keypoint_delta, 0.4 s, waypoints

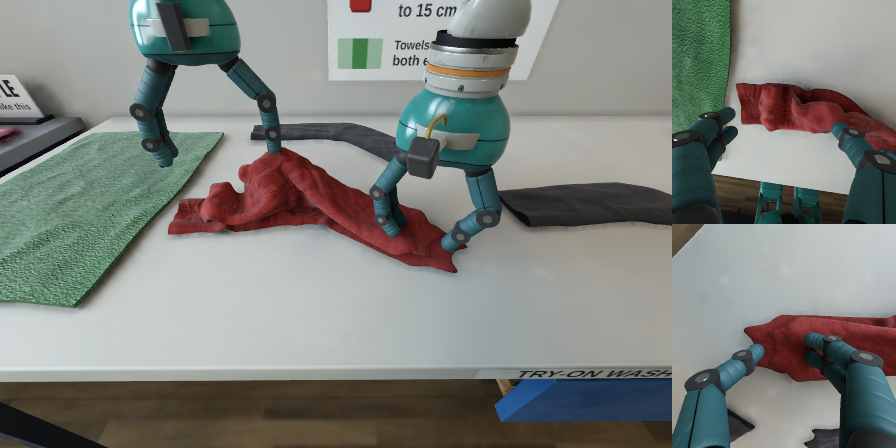R 99 201 229, 0 100 -1, -87 1 50, 44, tips 0 -31 145, 12 30 146, -12 30 147. L -137 135 304, -1 100 0, 99 1 17, 106, tips 0 62 146, 12 -61 147, -12 -61 146. Base. Head 0 40. Camera 1047, 0 64 77, 100 0 0

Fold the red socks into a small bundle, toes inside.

R499504500504499498496499502t500500500i500500500m500500500 L500500500t500500500i500500499m500500500 B500500500
